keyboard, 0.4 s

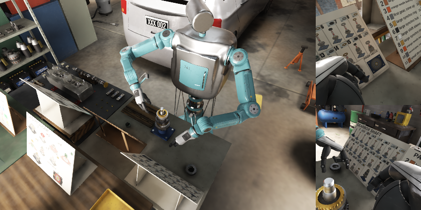R -92 862 773, 49 87 -5, -10 0 -99, 40, tips 15 9 125, 15 84 125, 7 44 74. L 70 973 594, -27 90 33, 77 0 64, 55, tips 16 1 125, 15 -95 126, 6 -43 74. Base. Camera 1105, -3 74 68, 100 4 0

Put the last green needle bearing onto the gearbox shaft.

R> a61 f59 w23 e2 x1
